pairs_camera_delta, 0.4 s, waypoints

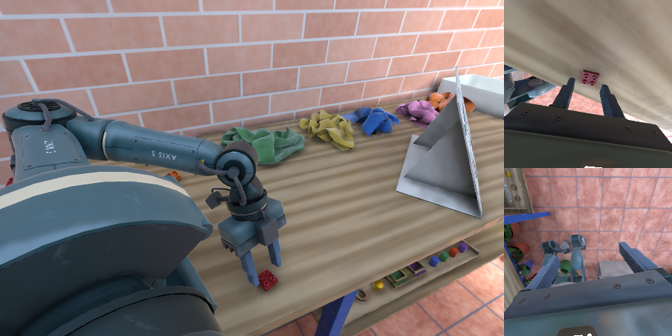R 420 226 -32, 0 82 57, 59 46 -67, 110. L 23 185 455, 22 92 32, 75 -37 55, 47. Base. Head 54 34. Camera 446, 0 -82 -57

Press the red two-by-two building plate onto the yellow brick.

R: position x=+0 y=+0 z=+0 | L: position x=+2 y=+17 z=+12 rotation rx=+0.0 ry=+0.7 rz=-0.2 | base forward=+0 left=+0 turn_left=+0.0
